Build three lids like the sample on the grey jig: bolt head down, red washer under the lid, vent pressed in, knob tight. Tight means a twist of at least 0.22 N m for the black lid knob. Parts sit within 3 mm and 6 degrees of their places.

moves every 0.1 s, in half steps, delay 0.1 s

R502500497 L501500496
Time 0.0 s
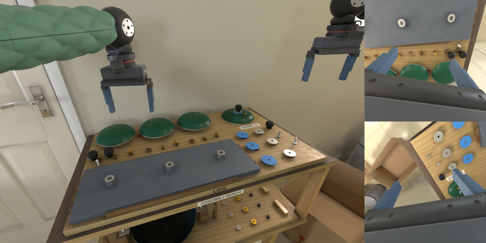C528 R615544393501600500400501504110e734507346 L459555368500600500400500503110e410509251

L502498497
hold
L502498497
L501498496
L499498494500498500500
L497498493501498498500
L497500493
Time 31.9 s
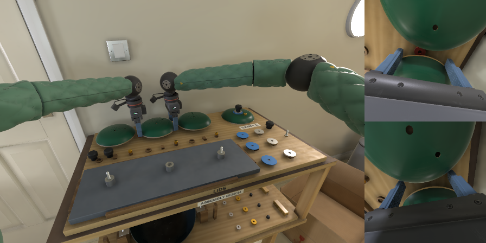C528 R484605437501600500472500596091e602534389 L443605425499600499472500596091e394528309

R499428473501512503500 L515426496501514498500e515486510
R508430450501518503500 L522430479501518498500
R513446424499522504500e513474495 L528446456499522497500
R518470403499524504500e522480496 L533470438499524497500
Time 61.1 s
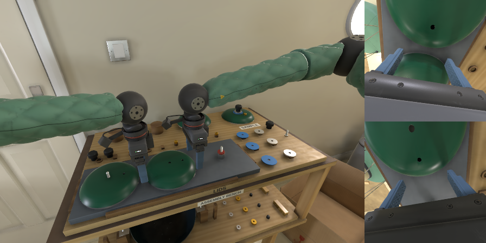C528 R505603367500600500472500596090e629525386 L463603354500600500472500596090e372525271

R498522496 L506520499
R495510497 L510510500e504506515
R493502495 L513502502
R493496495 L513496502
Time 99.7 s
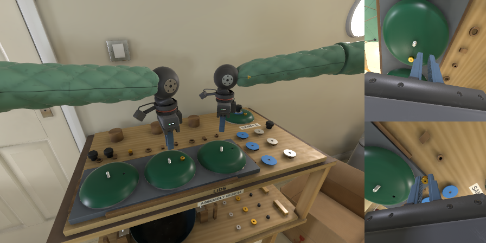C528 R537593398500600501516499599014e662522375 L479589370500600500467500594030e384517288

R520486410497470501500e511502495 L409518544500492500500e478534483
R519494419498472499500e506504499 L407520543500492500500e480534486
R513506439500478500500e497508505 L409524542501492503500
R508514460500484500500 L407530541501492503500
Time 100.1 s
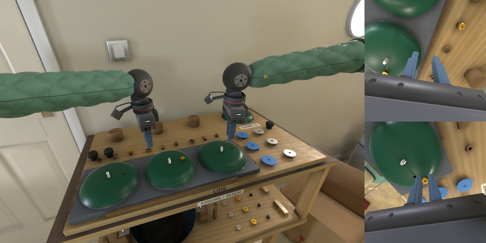C528 R540591380500600501494499600014e667521372 L460593380501600500462500592030e379522283

R505514482497492501500 L423534535502494501500
R505506493 L434538530502494501500
L455538520502494501500
L478534511500496500500
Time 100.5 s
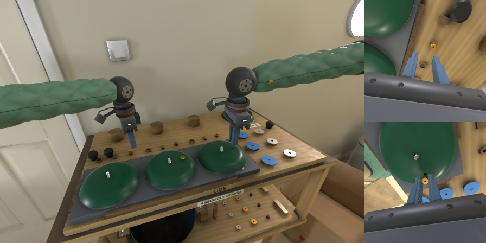C528 R541593377500600500489500599014e667522372 L443600387500600500457500590030e376528281

L493520503
hold
hold
hold
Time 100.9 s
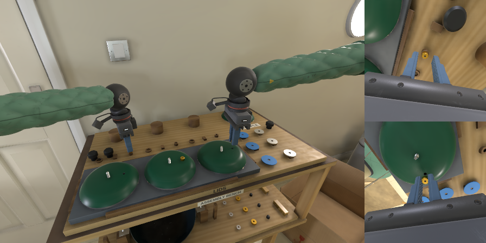C528 R541593377500600500489500599014e667522372 L441604388500600500456500590030e375529281

hold
R501514498
R501526498
R503524499
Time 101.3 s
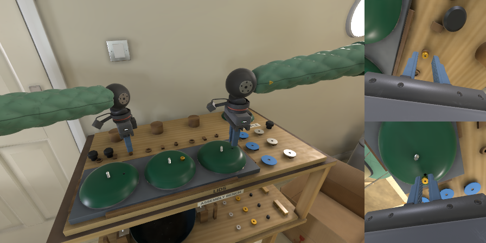C528 R541596377500600499489501599014e667523373 L441604388500600500456500590030e375529281

R503514499
R504510498
R502510497
hold
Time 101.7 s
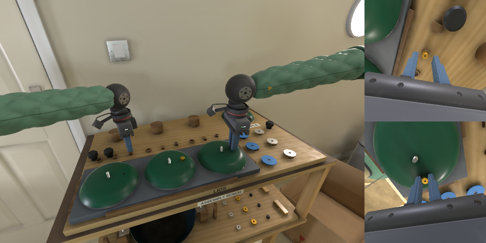C528 R541599377500600500489500599014e667525374 L441604388500600500456500590030e375529281

hold
R503502499
hold
R503502499500500500510
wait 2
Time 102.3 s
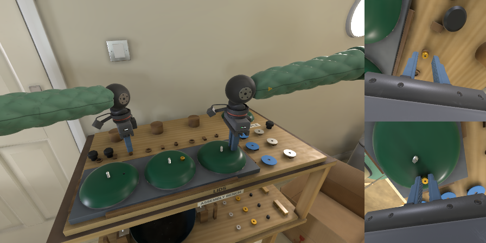C528 R541599377500600500489500599024e667525374 L441604388500600500456500590030e376529281

hold
R501496498
R501486498
R503476499
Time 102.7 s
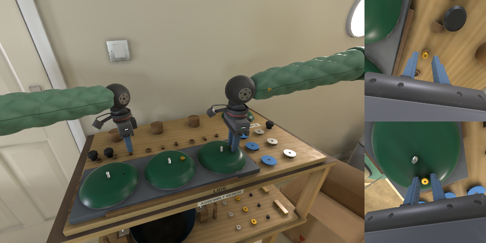C528 R541599377500600500489500599024e667525374 L441604388500600500456500590030e375529281

R504476498
R504486498
hold
hold
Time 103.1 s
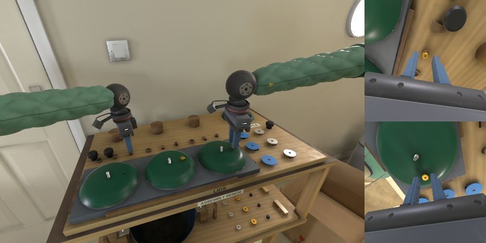C528 R541595377500600500489500599024e667524373 L441604388500600500456500590030e376529281

R501498498502500501476
hold
hold
hold
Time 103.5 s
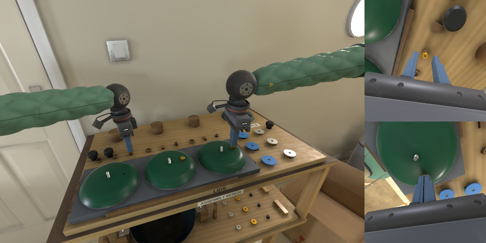C528 R541595377499600500489500599000e668523373 L441604388500600500456500590030e376529281

R503500499
R503508499
R501516498e480508511
R501518498
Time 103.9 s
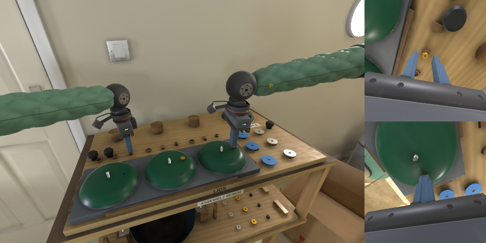C528 R541597377500600500489500599000e667524373 L441604388500600500456500590030e375529281

R501520498
R501524498
R501528498
R501530498498500499500
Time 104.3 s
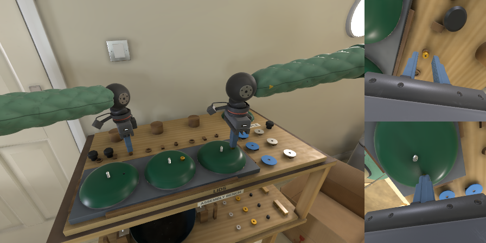C528 R541597377500600501489499599000e667524373 L441604388500600500456500590030e376529282

hold
L502498501
Le504500508
hold
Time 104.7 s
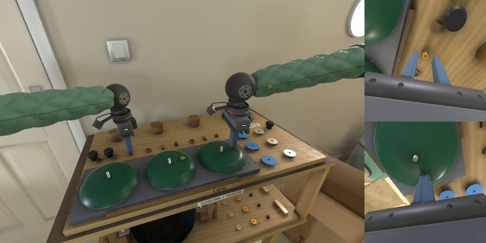C528 R541597377500600500489500599000e667524374 L441604388500600500456500590030e376529282

hold
L503510499
L503520499
L503518499
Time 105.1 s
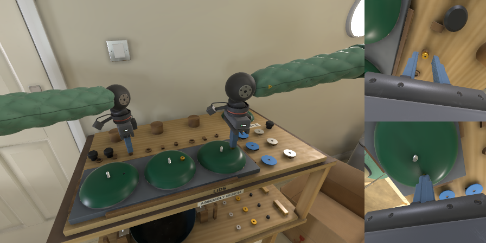C528 R541597377500600500489500599000e667524374 L441607388500600500456500590030e376530282

L503508499
hold
hold
L501498498500500500478
hold
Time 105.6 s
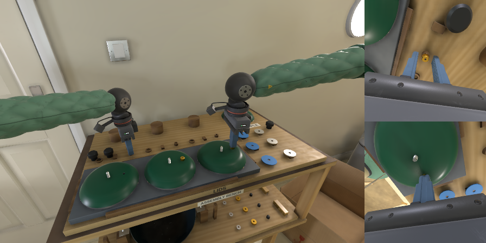C528 R541597377500600500489500599000e667524374 L441608388500600500456500590030e376530282

hold
hold
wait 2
R501526498 L503494499
R502512497 L504480498
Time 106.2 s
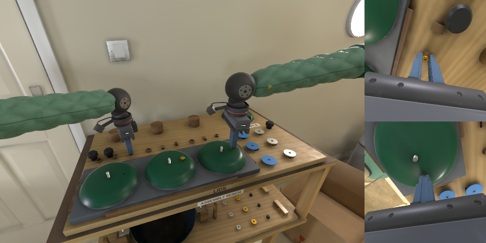C528 R541597377500600500489500599000e667524374 L441608388500600500456500590014e376530282

R504492501 L503462492500498500500
R513474516501498503500 L508448471e497484486
R526458537502496501540 L512442447502496501500
R541468557502496501540e521502490 L519448423502494501500
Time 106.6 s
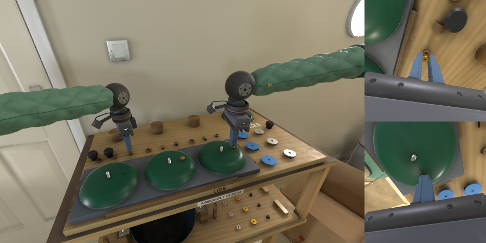C528 R542594380500600500488500599000e670523372 L442601385500600500455500589014e374526277

R551488574500496500540e522516493 L519456409500494500500
R553508582500496500540e522524496 L519468404497494501500
R552516587500494500537 L522476404497494501500
R551524581 L520486410
